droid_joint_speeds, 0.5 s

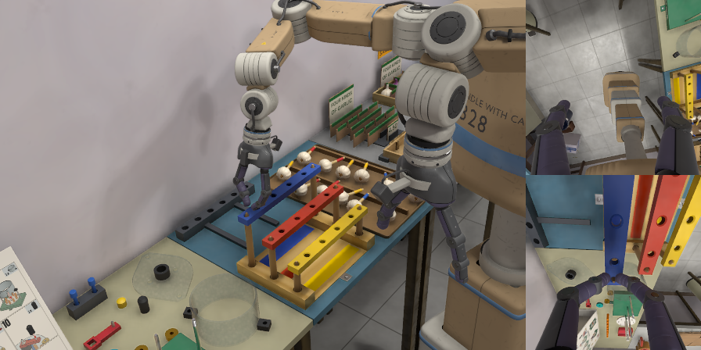R joints 91 73 -103 111 -65 -10 21, 369 -429 204, 23 6 -97, -25 97 0, 6, tips 0 -12 146, 0 10 147. L joints 133 0 -116 81 -72 46 -102, 399 92 430, 0 0 -100, 0 -100 0, 126, tips 0 75 146, 0 -74 147. Torso joints 636. Base. Camera 917 538 994, -43 -72 -54, -82 56 -8

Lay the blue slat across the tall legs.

[-0.11, -0.02, -0.03, -0.07, 0.13, -0.04, -0.07, 1.00, 0.000, 0.012, 0.001, 0.000, 0.001, -0.001, -0.01, -0.02, -0.02, -0.04, 0.00, 0.02, -0.02, 0.00, 0.000, 0.000, 0.000, 0.000, 0.000, 0.000, -0.001, 0.000, 0.000, 0.000]
